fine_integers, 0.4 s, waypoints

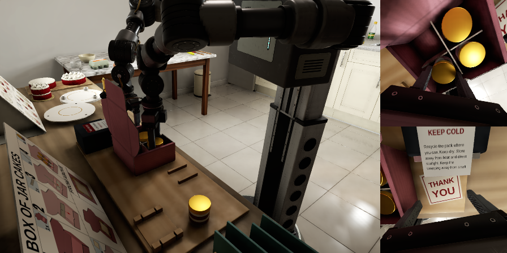R 551 -219 72, 0 0 -100, 47 -88 0, 110. L 485 -15 87, 0 0 -100, -47 -88 0, 55. Base. Camera 626 727 528, -31 -83 -46, -94 34 1
55097,-21858,7209,30460,7571,-19,11000,48465,-1504,8655,-30463,7552,82,5512,0,0,0

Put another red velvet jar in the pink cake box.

55078,-21850,7192,30459,7571,-23,11000,48344,-1496,7776,-30462,7545,80,6588,0,-1,1
